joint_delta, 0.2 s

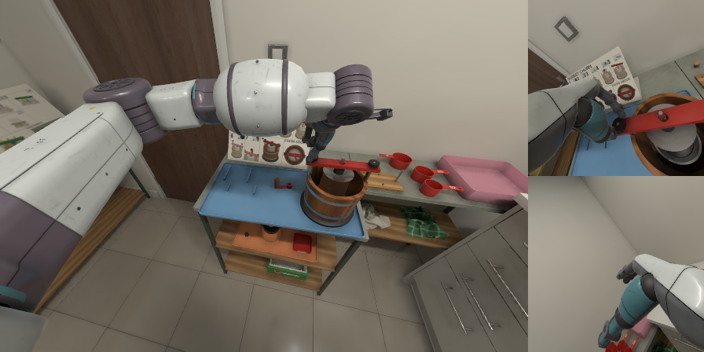R joints 15 37 70 137 57 -62 73, 458 -625 472, 94 29 -19, 34 -89 30, 119, tips 21 -14 152, 30 130 154, 6 130 155. L joints 118 21 -85 108 54 -104 98, 711 -62 247, 1 4 -100, -95 -31 -2, 2, tips 5 -42 153, 41 -72 155, 9 -56 87. Torso joints 427. Base. Head 10 43. Camera 222 14 586, 72 13 -68, 17 -99 0

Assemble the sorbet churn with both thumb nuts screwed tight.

Rt500500500 L500501500500501500499502t495502500i502500499m500500499 B500500500
